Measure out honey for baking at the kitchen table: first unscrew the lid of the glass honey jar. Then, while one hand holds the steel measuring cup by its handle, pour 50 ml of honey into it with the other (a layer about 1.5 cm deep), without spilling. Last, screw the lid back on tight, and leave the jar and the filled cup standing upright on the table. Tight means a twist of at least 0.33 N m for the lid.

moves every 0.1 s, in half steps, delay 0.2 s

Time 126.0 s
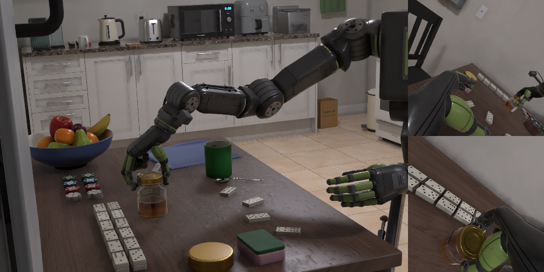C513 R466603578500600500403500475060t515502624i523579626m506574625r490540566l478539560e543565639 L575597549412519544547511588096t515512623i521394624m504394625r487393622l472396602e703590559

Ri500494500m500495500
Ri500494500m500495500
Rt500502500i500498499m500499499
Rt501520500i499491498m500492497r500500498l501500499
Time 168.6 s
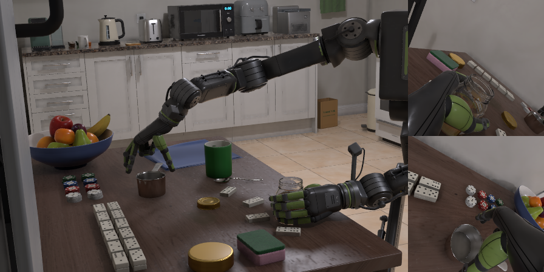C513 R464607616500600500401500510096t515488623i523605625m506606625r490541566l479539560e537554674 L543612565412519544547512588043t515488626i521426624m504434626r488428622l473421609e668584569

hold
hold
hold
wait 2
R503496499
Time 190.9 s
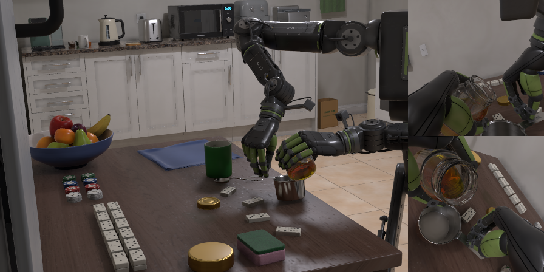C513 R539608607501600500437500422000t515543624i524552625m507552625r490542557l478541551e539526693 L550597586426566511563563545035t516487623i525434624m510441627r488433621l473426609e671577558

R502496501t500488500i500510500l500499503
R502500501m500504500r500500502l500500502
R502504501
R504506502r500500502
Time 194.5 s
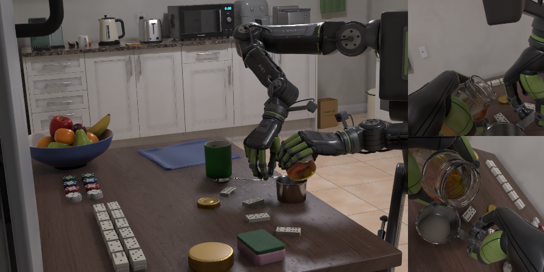C513 R541609606501600500433501426015t515531624i523560626m506561625r490542559l478541554e539529693 L550597585427568508564565542035t516487623i525434624m510441627r488433621l473426609e671576558

L504494502478500495500e493494501
L502494501478500495500e495502506
hold
hold
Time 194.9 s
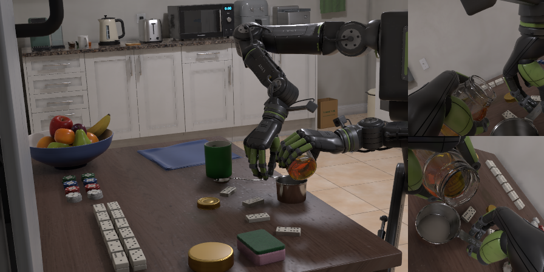C513 R541609606501600500433501426015t515531624i523560626m506561625r490542559l478541554e539529693 L550597583429570496566569531035t517487623i525434624m510441627r488433621l473426609e669575557

L504496500498500499500
hold
hold
hold
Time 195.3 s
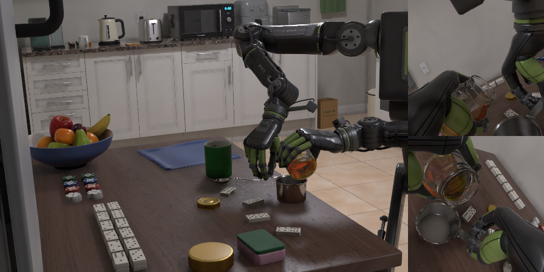C513 R541609606501600500433501426015t515531624i523560626m506561625r490542559l478541554e539529693 L550597583430571493567569528035t517487623i525434624m510441627r488433621l473426609e669575558

hold
Rt500506498l501500499
hold
hold
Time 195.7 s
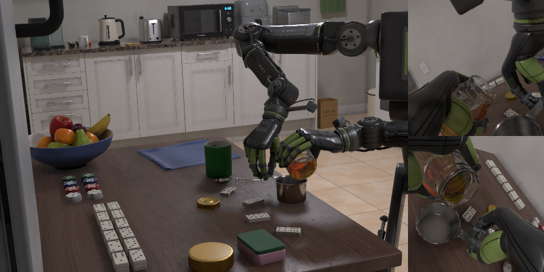C513 R541609606501600500433501426015t515531624i523560626m506561625r490542559l478541554e539529693 L550597583430571493567569528035t517487623i525434624m510441627r488433621l473426609e669575558

hold
L502496501494500499500
L504496502488500497500
L504496502485500495500
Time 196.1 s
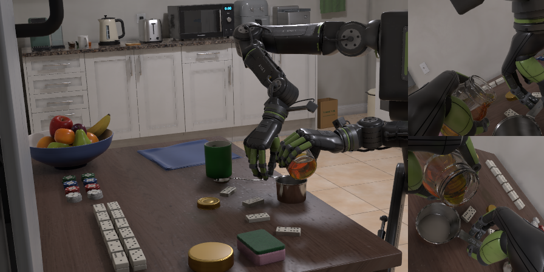C513 R541609606501600500433501426015t515531624i523560626m506561625r490542559l479541553e539529693 L550597583430571492567569527035t517487623i525434624m510441627r488433621l473426609e669575558

L504494502484500497500e493500506
L501496503490500498500
hold
hold
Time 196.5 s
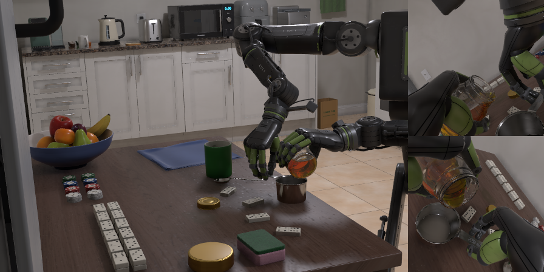C513 R541609606501600500433501426015t515531624i523560626m506561625r490542559l479541553e539529693 L550597583431571485568571520035t517487623i525434624m510441627r488433621l473426609e668574558

hold
hold
hold
hold
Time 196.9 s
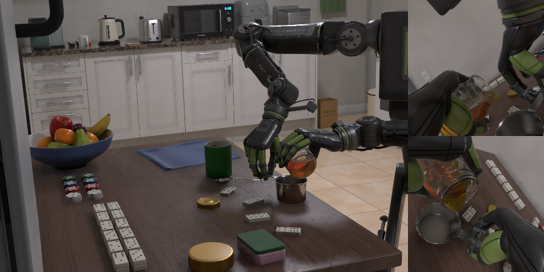C513 R541609606501600500433501426015t515531624i523560626m506561625r490542559l479541553e539529693 L550597583431571484568570520035t517487623i525434624m510441627r488433621l473426609e668574558

hold
hold
hold
L504496502492500499500e498502504
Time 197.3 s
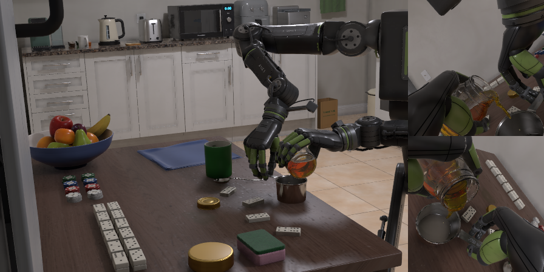C513 R541609606501600500433501426015t515531624i523560626m506561625r490542559l479541553e539529693 L550597583431571485568570520035t517487623i525434624m510441627r488433621l473426609e668574558

L504496502486500498500e497504507
L503494503484500497500
L504494502486500496500e495504506
L504496502491500496500
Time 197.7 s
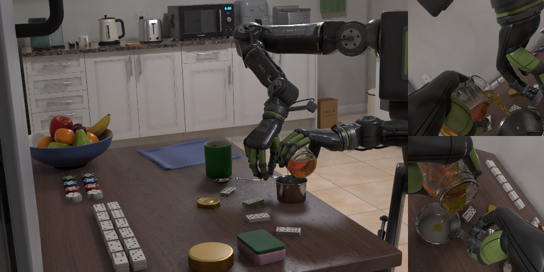C513 R541609606501600500433501426015t515531624i523560626m506561625r490542559l479541553e539529693 L550597583432570480569571515035t517487623i525434624m510441627r488433621l473426609e668575559

L504498502496500498500
hold
hold
hold
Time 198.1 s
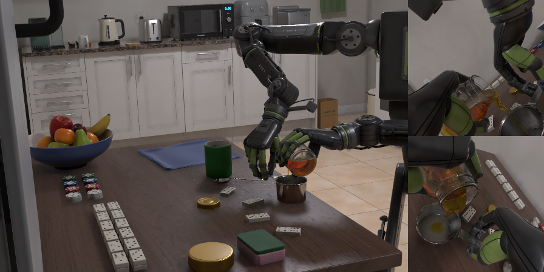C513 R541609606501600500433501426015t515531624i523560626m506561625r490542559l479541553e539529693 L550597583433570476570571511035t517487623i525434624m510441627r488433621l473426609e668576560

hold
hold
hold
hold
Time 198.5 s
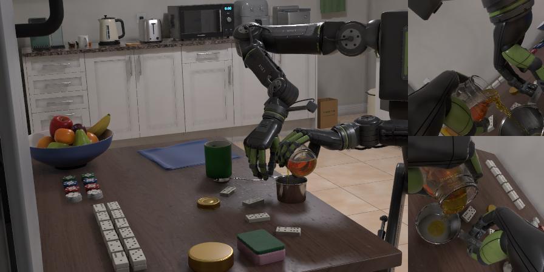C513 R541609606501600500433501426015t515531624i523560626m506561625r490542559l479541553e539529693 L550597583433570476570571511035t517487623i525434624m510441627r488433621l473426609e668576560

hold
L502496501498500499500
L502496501494500499500
L503496503492500499500
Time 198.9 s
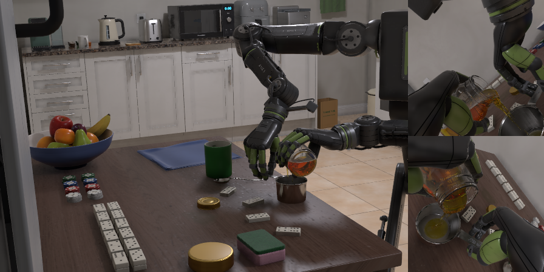C513 R541609606501600500433501426015t515531624i523560626m506561625r490542559l479541553e539529693 L550597583433570476570571511035t517487623i525434624m510441627r488433621l473426609e668576560

L503496503495500498500e499506506
hold
L504496502498500499500
hold
